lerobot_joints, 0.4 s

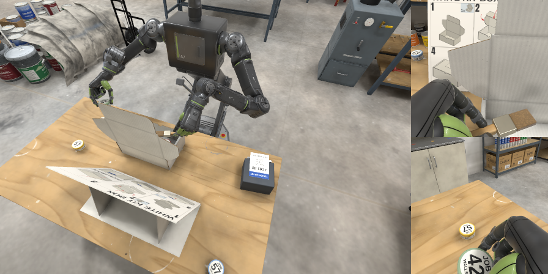R joints 39 45 -24 129 27 -100 101, 508 -251 158, 48 38 -79, 62 -78 0, 28, tips 15 16 124, 15 74 125, 6 45 63, -10 43 56, -22 42 51. L joints 49 38 -37 118 37 -84 85, 535 125 144, 23 -54 -81, -92 -38 -1, 1, tips 17 -35 124, 16 -56 125, 6 -45 63, -11 -43 56, -22 -42 51. Torso joints 337. Base. Camera 974 425 767, -58 -22 -78, -37 93 1
{"right_j1.pos": 38.7, "right_j2.pos": 45.2, "right_j3.pos": -23.7, "right_j4.pos": 128.9, "right_j5.pos": 26.6, "right_j6.pos": -100.5, "right_j7.pos": 101.4, "right_grip.pos": 29, "right_thumb_x.pos": 15.3, "right_thumb_y.pos": 16.2, "right_thumb_z.pos": 124.3, "right_index_x.pos": 14.9, "right_index_y.pos": 74.2, "right_index_z.pos": 125.0, "right_middle_x.pos": 6.3, "right_middle_y.pos": 44.7, "right_middle_z.pos": 63.0, "right_ring_x.pos": -10.1, "right_ring_y.pos": 42.9, "right_ring_z.pos": 56.1, "right_little_x.pos": -22.0, "right_little_y.pos": 42.2, "right_little_z.pos": 51.0, "left_j1.pos": 48.6, "left_j2.pos": 38.1, "left_j3.pos": -37.5, "left_j4.pos": 118.4, "left_j5.pos": 36.9, "left_j6.pos": -83.5, "left_j7.pos": 85.3, "left_grip.pos": 1, "left_thumb_x.pos": 16.7, "left_thumb_y.pos": -34.6, "left_thumb_z.pos": 124.4, "left_index_x.pos": 16.1, "left_index_y.pos": -55.6, "left_index_z.pos": 125.3, "left_middle_x.pos": 6.5, "left_middle_y.pos": -45.4, "left_middle_z.pos": 63.0, "left_ring_x.pos": -10.5, "left_ring_y.pos": -43.1, "left_ring_z.pos": 55.8, "left_little_x.pos": -22.1, "left_little_y.pos": -42.0, "left_little_z.pos": 51.0, "t1.pos": 336.7, "forward.pos": 0.0, "left.pos": 0.0, "turn_left.pos": 0.0}

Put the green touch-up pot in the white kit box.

{"right_j1.pos": 38.7, "right_j2.pos": 45.2, "right_j3.pos": -23.6, "right_j4.pos": 129.0, "right_j5.pos": 26.7, "right_j6.pos": -100.5, "right_j7.pos": 101.3, "right_grip.pos": 14, "right_thumb_x.pos": 17.3, "right_thumb_y.pos": 45.3, "right_thumb_z.pos": 117.1, "right_index_x.pos": 18.7, "right_index_y.pos": 45.8, "right_index_z.pos": 116.8, "right_middle_x.pos": 6.3, "right_middle_y.pos": 44.7, "right_middle_z.pos": 63.0, "right_ring_x.pos": -10.2, "right_ring_y.pos": 43.1, "right_ring_z.pos": 55.9, "right_little_x.pos": -21.7, "right_little_y.pos": 42.2, "right_little_z.pos": 51.1, "left_j1.pos": 52.7, "left_j2.pos": 30.5, "left_j3.pos": -42.1, "left_j4.pos": 107.8, "left_j5.pos": 44.2, "left_j6.pos": -75.0, "left_j7.pos": 70.5, "left_grip.pos": 0, "left_thumb_x.pos": 19.7, "left_thumb_y.pos": -62.6, "left_thumb_z.pos": 112.4, "left_index_x.pos": 21.1, "left_index_y.pos": -28.7, "left_index_z.pos": 111.2, "left_middle_x.pos": 6.4, "left_middle_y.pos": -45.3, "left_middle_z.pos": 63.0, "left_ring_x.pos": -10.8, "left_ring_y.pos": -43.4, "left_ring_z.pos": 55.6, "left_little_x.pos": -21.7, "left_little_y.pos": -41.9, "left_little_z.pos": 51.0, "t1.pos": 336.4, "forward.pos": 0.1, "left.pos": 0.1, "turn_left.pos": 0.0}
